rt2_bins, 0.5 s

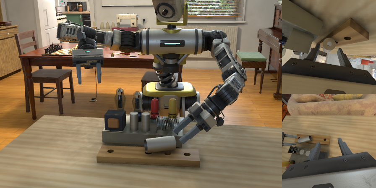R 550 -319 1070, 73 15 -67, 21 -98 0, 57. L 631 -1 895, 16 -75 -64, 96 26 -6, 58. Camera 1592 -98 1355, -95 -4 -31, -3 100 -1

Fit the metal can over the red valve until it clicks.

0 128 128 128 128 128 128 124 132 107 110 127 130 128 121
